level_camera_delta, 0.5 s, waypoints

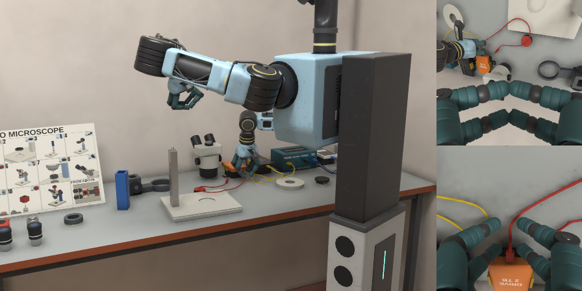R 99 560 1731, -3 97 23, -93 6 -37, 18, tips 19 -17 131, 19 17 131, -19 17 131, -19 -18 131. L -105 275 1564, 23 91 36, -87 36 -35, 0, tips 19 7 109, 19 -6 108, -19 -7 108, -19 6 109. Base. Camera 607, 0 25 97, 100 1 0

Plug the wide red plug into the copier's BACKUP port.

R509451481508499511499t500500500i500500500r500501500 L501500500t500500499i500502500m500501499r500499499 B500500500
